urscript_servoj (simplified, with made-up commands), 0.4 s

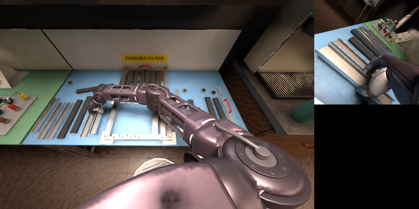R joints 65 -4 -83 56 73 -46 -13, 522 197 31, 0 0 -100, 34 94 1, 27, tips 13 19 104, 20 59 105, 5 59 105, -8 34 50, -18 33 46. Torso joints 666. Base. Head -20 56. Camera 119 -25 575, 53 -19 -83, -34 -94 0
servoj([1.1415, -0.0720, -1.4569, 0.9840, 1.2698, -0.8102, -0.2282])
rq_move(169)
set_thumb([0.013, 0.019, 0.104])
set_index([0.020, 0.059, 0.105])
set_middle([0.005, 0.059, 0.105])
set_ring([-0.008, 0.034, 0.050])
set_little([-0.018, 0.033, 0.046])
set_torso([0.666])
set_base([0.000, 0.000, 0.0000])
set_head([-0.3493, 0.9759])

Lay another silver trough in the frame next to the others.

servoj([1.1890, 0.1559, -1.4400, 1.3783, 1.2053, -0.9117, -0.0317])
rq_move(215)
set_thumb([0.014, 0.034, 0.100])
set_index([0.020, 0.051, 0.103])
set_middle([0.005, 0.050, 0.102])
set_ring([-0.008, 0.034, 0.049])
set_little([-0.018, 0.034, 0.044])
set_head([-0.3467, 0.9749])
